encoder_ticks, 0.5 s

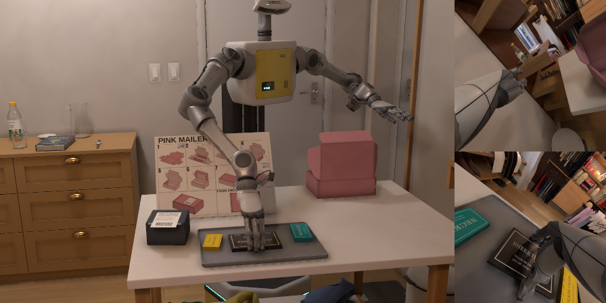R joints 46 62 -79 66 42 -33 77, 713 -581 19, 0 0 -100, 88 -48 0, 104, tips 8 -13 132, 25 114 134, 6 115 135, -11 114 131. L joints -8 69 -25 138 -1 -47 66, 497 338 193, 37 -5 -93, -92 13 -38, 40, tips 30 -104 101, 29 -155 104, 4 -165 111, -19 -156 105. Torso joints 803. Base. Camera 1749 -1401 633, -79 55 -25, 58 82 -2
2575,2753,1150,2794,2522,1669,2922,104,8,-13,132,25,114,134,6,115,135,-11,114,131,1954,2838,1758,3615,2039,1512,2804,40,30,-104,101,29,-155,104,4,-165,111,-19,-156,105,803,0,0,2048

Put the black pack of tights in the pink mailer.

2575,2752,1150,2793,2525,1669,2921,104,9,-11,132,25,112,135,6,107,135,-11,103,131,1954,2838,1758,3615,2039,1512,2804,40,31,-104,101,29,-155,104,5,-164,111,-19,-156,105,803,0,0,2048
